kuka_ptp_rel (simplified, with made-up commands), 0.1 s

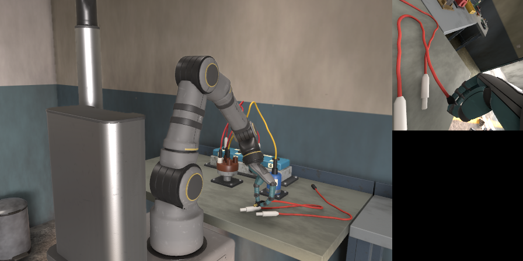R joints -4 9 -1 123 -32 67 112, 358 -66 63, -18 11 -98, -9 -99 -10, 9, tips 13 30 104, 17 52 104, 3 51 105. Torso joints 519. Base. Camera -478 -504 463, 75 63 -19, 64 -77 1

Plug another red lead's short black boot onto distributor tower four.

PTP_REL {A1 -0.32, A2 -2.01, A3 0.56, A4 1.46, A5 0.43, A6 -1.44, A7 -3.21}
GRIP(0.2)
